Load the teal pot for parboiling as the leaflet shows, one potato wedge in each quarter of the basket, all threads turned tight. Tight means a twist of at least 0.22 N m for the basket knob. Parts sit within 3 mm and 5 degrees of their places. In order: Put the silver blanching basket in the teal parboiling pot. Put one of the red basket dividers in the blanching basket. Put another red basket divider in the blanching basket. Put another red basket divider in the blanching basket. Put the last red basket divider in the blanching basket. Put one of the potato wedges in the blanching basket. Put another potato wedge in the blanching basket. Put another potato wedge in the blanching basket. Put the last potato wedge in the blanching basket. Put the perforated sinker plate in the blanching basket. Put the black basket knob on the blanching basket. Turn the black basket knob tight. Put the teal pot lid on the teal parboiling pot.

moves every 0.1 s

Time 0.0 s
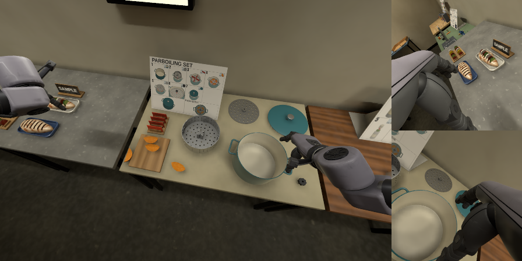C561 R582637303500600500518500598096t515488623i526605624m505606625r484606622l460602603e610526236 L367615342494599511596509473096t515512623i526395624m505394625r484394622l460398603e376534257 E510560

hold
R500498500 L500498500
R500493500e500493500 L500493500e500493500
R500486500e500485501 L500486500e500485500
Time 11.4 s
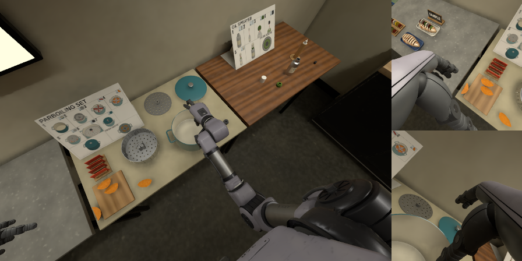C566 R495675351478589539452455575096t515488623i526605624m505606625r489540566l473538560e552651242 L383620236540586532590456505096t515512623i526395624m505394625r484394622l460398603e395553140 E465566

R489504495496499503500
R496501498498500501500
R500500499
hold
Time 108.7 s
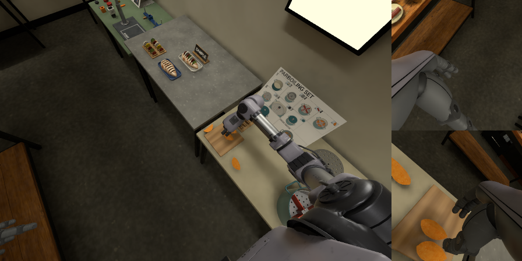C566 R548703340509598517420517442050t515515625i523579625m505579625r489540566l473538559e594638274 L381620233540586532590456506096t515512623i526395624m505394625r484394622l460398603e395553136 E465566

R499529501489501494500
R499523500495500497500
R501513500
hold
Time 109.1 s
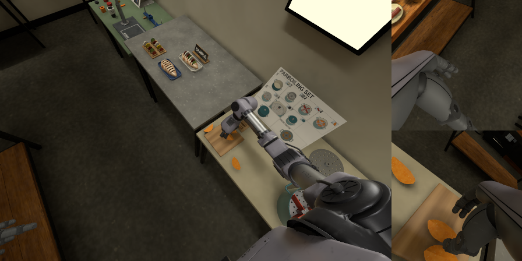C566 R548711339512599509421515441050t515515625i523579625m505579625r489540566l473538559e583640278 L381620233540586532590456506096t515512623i526395624m505394625r484394622l460398603e395553136 E465566

hold
hold
R500501500
R501503500498500502500
R501504501496500505500
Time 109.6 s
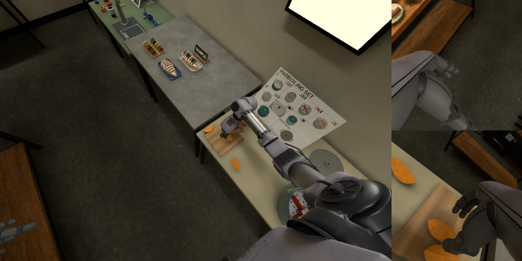C566 R548711339511599508421514441050t515515625i523579625m505579625r489540566l473538559e583640279 L381620233540586532590456506096t515512623i526395624m505394625r484394622l460398603e395553136 E465566

R502505502496500506500
R502505501496499505500
R502506500496499505500
R501505501496499505500
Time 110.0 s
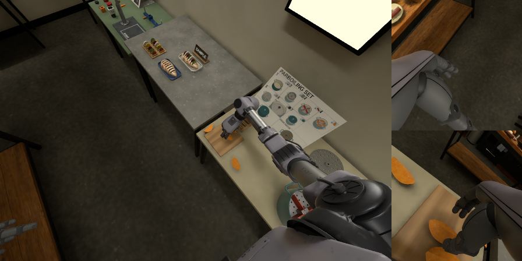C566 R548714339503600502421504439050t515515625i523579625m505579625r489540566l473538559e582638283 L381620233540586532590456506096t515512623i526395624m505394625r484394622l460398603e395553136 E465566

R502506501496499506500
R502506501496500506500
R502506500496500505500
R501505500497499504500
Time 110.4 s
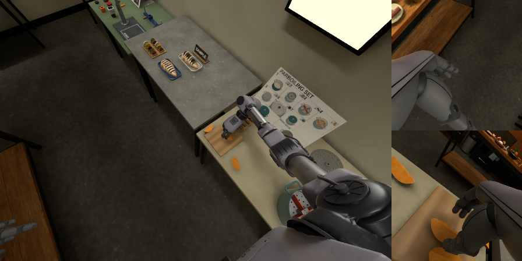C566 R549716340495600496421494439050t515515625i523579625m505579625r489540566l473538559e579636288 L381620233540586532590456506096t515512623i526395624m505394625r484394622l460398603e395553136 E465566

R500505500
R500506500
R500506500
R500506500
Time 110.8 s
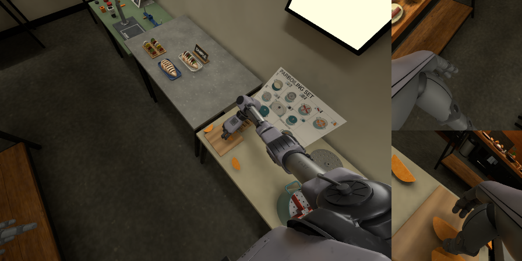C566 R549719339493600495422491438050t515515625i523579625m505579625r489540566l473538559e576635290 L381620233540586532590456506096t515512623i526395624m505394625r484394622l460398603e395553136 E465566

R500506500
R500505500
R500504500
R500505500
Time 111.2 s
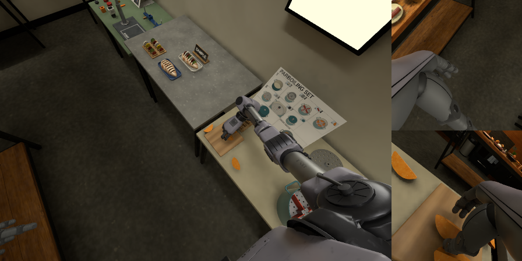C566 R549721339493600495422491439049t515515625i523579625m505579625r489540566l473538559e574635291 L381620233540586532590456506096t515512623i526395624m505394625r484394622l460398603e395553136 E465566

R500505500
R500504500
R500504500
R500504500
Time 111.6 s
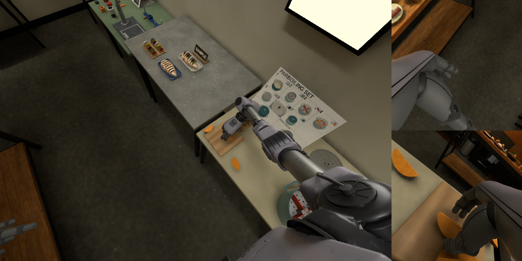C566 R549723339493600495422491439049t515515625i523579625m505579625r489540566l473538559e572634293 L381620233540586532590456506096t515512623i526395624m505394625r484394622l460398603e395553136 E465566

R500504500
hold
R500501501
hold
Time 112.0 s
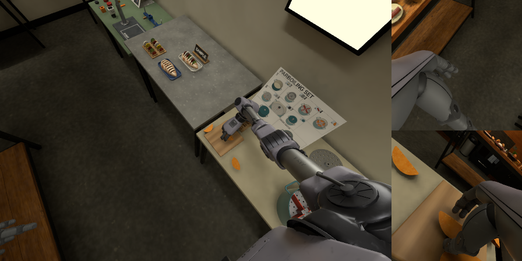C566 R549724339493600495422491438049t515515624i523579625m505579625r489540566l473538559e570633294 L381620233540586532590456506096t515512623i526395624m505394625r484394622l460398603e395553136 E465566

Rt500499500
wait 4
R501501499
hold
Rt500498500
hold
Rt500501500i500498500m500498500
Rt500505500i500495500m500495500
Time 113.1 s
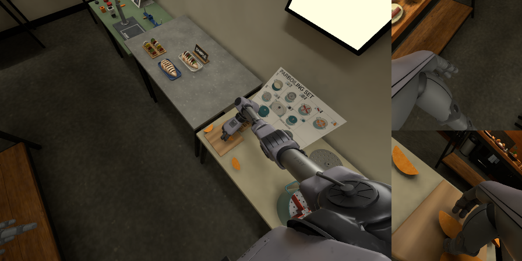C566 R549724339493600495422492438049t515515624i523579625m505579625r489540566l473538559e570633294 L381620233540586532590456506096t515512623i526395624m505394625r484394622l460398603e395553136 E465566

Rm500495500
Ri500495500m500495500
Rt501504500i500495500m500495500
Rt501504500i500495500m500495500
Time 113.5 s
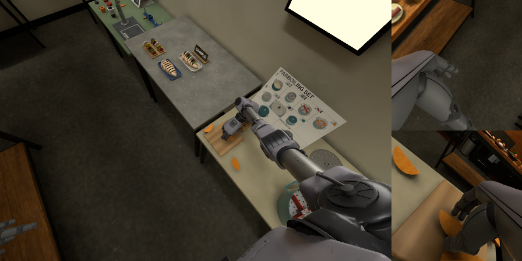C566 R549724340493600495422492438039t514519624i523572625m505572625r489540566l473538559e570633294 L381620233540586532590456506096t515512623i526395624m505394625r484394622l460398603e395553136 E465566

Rt501505500i499495500m500495500
Rt500505500i499495500m500495500
Rt500501500i500499500m500499500
Rt501508499i500496499m500497499r500500499
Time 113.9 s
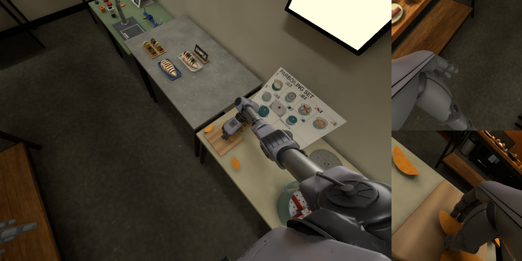C566 R549724339493600495422492438034t515520625i522569626m505568626r489540566l473538559e570633294 L381620233540586532590456506096t515512623i526395624m505394625r484394622l460398603e395553136 E465566

R500499500t501509498m500497498r500500498l500500498
R500490500t501512498i500494499m500494498r500500497
R500478501500501500500t501512498m500493498r500500497l500500498
R502467502503504501500t501513498i499493499r500500497l500500498
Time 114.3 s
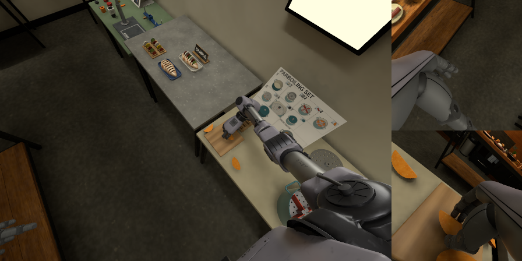C566 R549719340493600495421492439032t515521624i522568626m505569626r489540563l473538557e576635290 L381620233540586532590456506096t515512623i526395624m505394625r484394622l460398603e395553136 E465566

R501460504507508502500t501514497i499493498m500492497l500500498
R502460507512514503500t501515497i499492498m500491497r500501498l500500498
R501465510516519504500
R501468511517521505500t502517496i499492498m500490496r500501498l500501498
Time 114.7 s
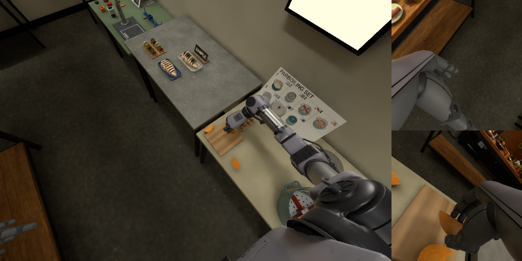C566 R549703343492599513411499454031t514522624i522568626m505568626r489541560l473538555e599633279 L381620233540586532590456506096t515512623i526395624m505394625r484394622l460398603e395553136 E465566

R500469511518522506500
R500470512518521506500t502519495i499491497m500489495r500501498l500501498
R500473511517519505500
R499478509514514504500t502521495i499489497m500488495r500501498l500501498
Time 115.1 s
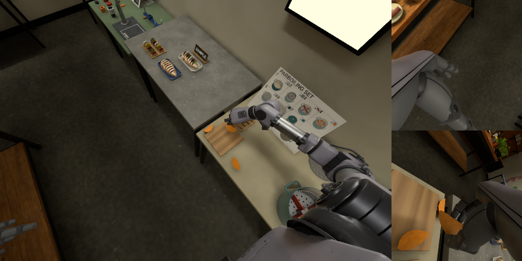C566 R550690349494592540401501483031t514522624i522567625m505568626r488542558l472539553e617624270 L381620233540586532590456506096t515512623i526395624m505394625r484394622l460398603e395553136 E465566

R499484506510510504500
R500492504506506502500
Rt503522494r500501499
R500500501
